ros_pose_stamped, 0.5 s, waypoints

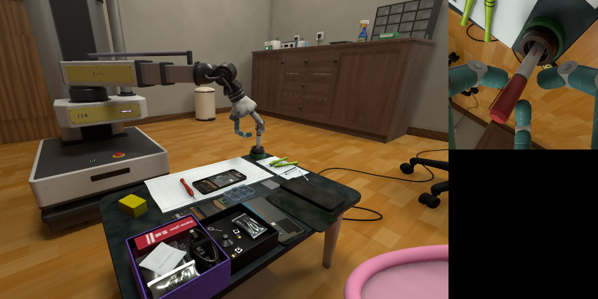R 583 485 365, 25 41 -88, -97 11 -22, 32, tips 0 -25 133, 20 12 132, -21 12 132. Camera 1163 -73 599, -77 54 -35, 58 82 0
pose: {position: {x: 0.5831, y: 0.4847, z: 0.3649}, orientation: {x: -0.664, y: 0.706, z: 0.066, w: 0.240}}
gripper: {position: 0.0325}
thumb: {thumb_x: 0.0000, thumb_y: -0.0247, thumb_z: 0.1326}
index: {index_x: 0.0204, index_y: 0.0116, index_z: 0.1320}
middle: {middle_x: -0.0214, middle_y: 0.0121, middle_z: 0.1325}

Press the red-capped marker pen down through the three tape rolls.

pose: {position: {x: 0.5730, y: 0.4664, z: 0.3647}, orientation: {x: -0.664, y: 0.706, z: 0.066, w: 0.238}}
gripper: {position: 0.0459}
thumb: {thumb_x: 0.0000, thumb_y: -0.0331, thumb_z: 0.1336}
index: {index_x: 0.0281, index_y: 0.0163, index_z: 0.1335}
middle: {middle_x: -0.0279, middle_y: 0.0164, middle_z: 0.1334}
